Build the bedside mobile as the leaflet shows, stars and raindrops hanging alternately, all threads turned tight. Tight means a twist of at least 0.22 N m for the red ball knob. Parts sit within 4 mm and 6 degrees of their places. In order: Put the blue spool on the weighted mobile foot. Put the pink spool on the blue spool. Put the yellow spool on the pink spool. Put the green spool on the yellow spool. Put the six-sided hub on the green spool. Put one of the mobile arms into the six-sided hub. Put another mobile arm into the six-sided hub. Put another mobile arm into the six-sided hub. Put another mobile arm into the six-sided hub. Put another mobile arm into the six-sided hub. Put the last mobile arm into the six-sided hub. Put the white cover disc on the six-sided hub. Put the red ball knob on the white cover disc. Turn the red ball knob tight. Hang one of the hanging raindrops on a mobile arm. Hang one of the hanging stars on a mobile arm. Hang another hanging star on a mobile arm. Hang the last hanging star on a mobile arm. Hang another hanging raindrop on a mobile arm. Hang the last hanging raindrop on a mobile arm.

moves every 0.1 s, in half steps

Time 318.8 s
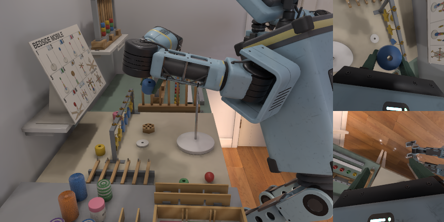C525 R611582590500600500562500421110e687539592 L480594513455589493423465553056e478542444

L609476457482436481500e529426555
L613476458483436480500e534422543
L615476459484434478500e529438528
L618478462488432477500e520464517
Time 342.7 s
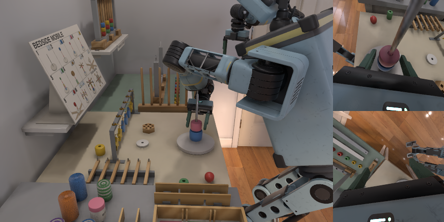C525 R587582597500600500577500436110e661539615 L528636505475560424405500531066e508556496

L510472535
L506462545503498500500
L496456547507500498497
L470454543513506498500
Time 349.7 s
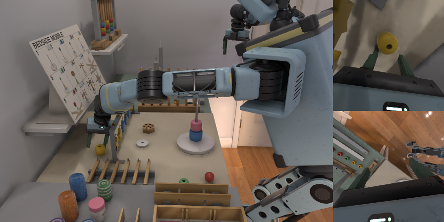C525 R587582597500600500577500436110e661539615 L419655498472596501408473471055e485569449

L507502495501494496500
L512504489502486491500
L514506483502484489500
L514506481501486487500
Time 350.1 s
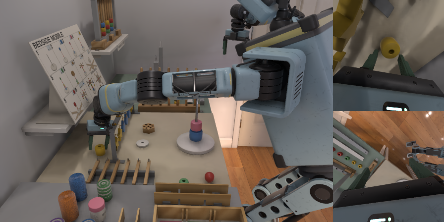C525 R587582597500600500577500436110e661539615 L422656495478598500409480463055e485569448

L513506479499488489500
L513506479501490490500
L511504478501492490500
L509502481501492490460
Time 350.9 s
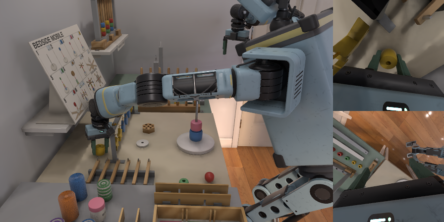C525 R587582597500600500577500436110e661539615 L425657490488599498412489454040e485570445

L500500500500500500490
L500500500500500500490
hold
hold
L487498499498508509500
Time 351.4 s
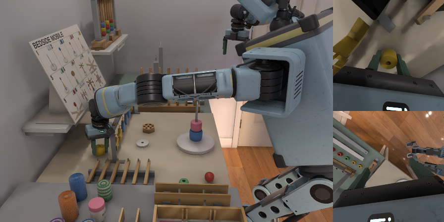C525 R587582597500600500577500436110e661539615 L425657490487599498412488455040e485570445

L477494499496516517500
L471490496494524522500
L469488497494528522500
L470488495497532521500
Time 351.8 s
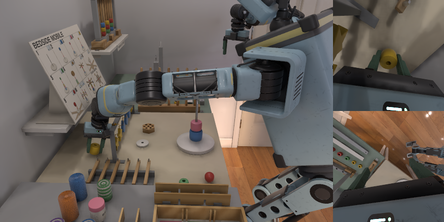C525 R587582597500600500577500436110e661539615 L418655489471596498408472473040e485568444

L472488492501538520500e497496458
L477486490504540517500
L479488490505538515500
L482488493508538515500
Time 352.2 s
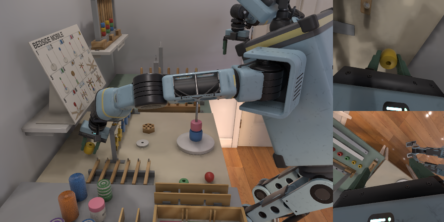C525 R587582597500600500577500436110e661539615 L413652487460591511408460499040e484567434

L487490491509538514500
L492488491511538512500
L496488489511538509500
L502486489509538511500
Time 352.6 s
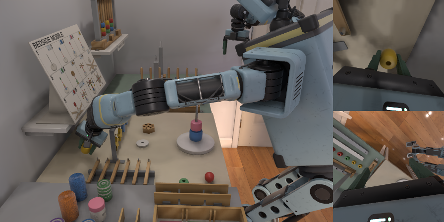C525 R587582597500600500577500436110e661539615 L412650485458586530415451522040e486567424

L506482490509536514500
L517474493507534517500
L525468493503534521500
L531460495500534524500
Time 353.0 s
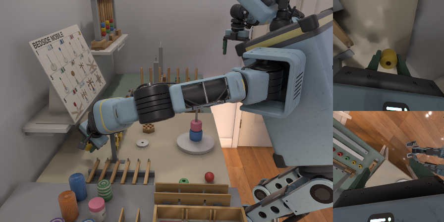C525 R587582597500600500577500436110e661539615 L416643483456578544432439541040e488566411

L532454496497534521500
L531450498496536517500
L530446499494538516500
L527442499494542513500
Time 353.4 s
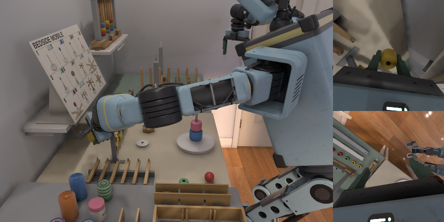C525 R587582597500600500577500436110e661539615 L422632482459574553455433559040e493563401

L527436499492544512500
L527428499491550511500
L527424499491554511500
L525434498492546509500
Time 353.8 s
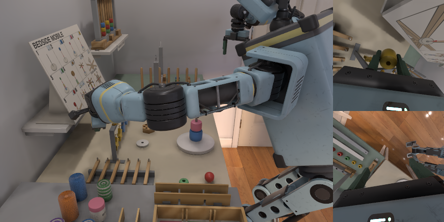C525 R587582597500600500577500436110e661539615 L428616482474575561486435574040e496561395

L524446500495534506500e504484493
L531454503493516502500
L547456507491502498500
L572462515487492494500
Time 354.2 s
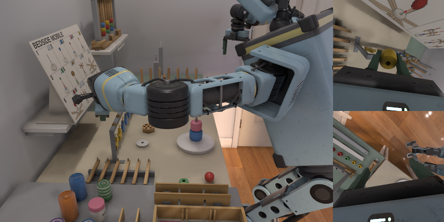C525 R587582597500600500577500436110e661539615 L437606483480578559494439579040e498557392

L591468520481488491500
L599474523479488490500
L602478525478488489500
L604480527479488487500
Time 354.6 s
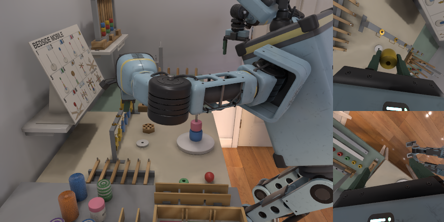C525 R587582597500600500577500436110e661539615 L460600488481588543482453587040e498554391

L604480527479488487500e485470532
L605480525479488487500e482464540
L605480525478488486500e478464550
L605482525479488484500e477464560
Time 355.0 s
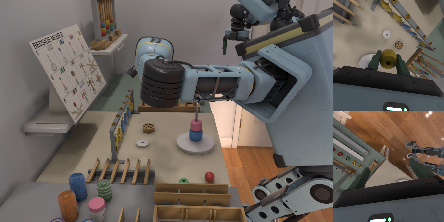C525 R587582597500600500577500436110e661539615 L483596494486595527470470590040e494548400

L604482527479488484500e479458567
L605480528479490484500
L607480526481490486500
L605478525482490484500
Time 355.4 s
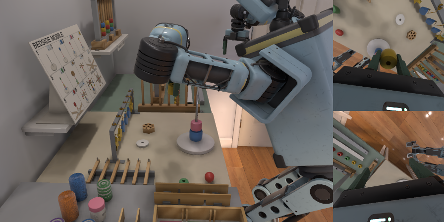C525 R587582597500600500577500436110e661539615 L506592499495599511460488591040e490538416

L599480523482490484500
L578484520486492488500e501466567
L554490515492494491500e505474544
L528496508495496493500
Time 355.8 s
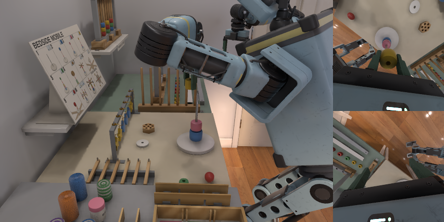C525 R587582598500600500577500436110e661539615 L521589503503600502454500589040e490531430

hold
L500498500
hold
L502500501500502500508
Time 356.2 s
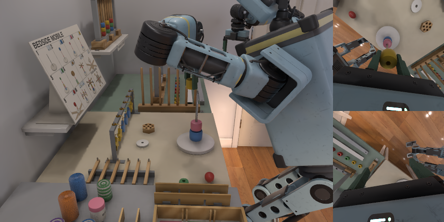C525 R587582597500600500577500436110e661539615 L522589503503600502454500589040e490531431

L516500509
L532500515
L534504516
L526508512501500498500
